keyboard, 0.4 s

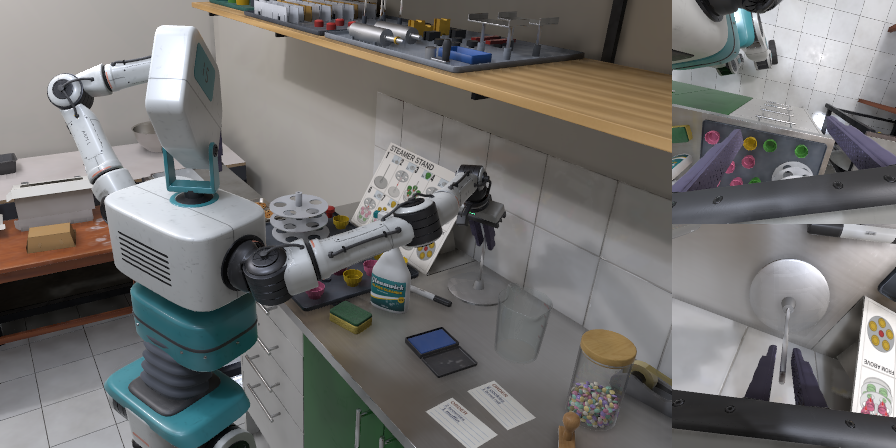R 419 731 1416, 33 87 37, -74 0 67, 23. L -349 529 1462, 0 100 0, -78 0 63, 128. Base. Camera 878, 1 43 90, 100 -2 0

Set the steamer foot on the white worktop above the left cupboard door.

R> r7 s2 x23
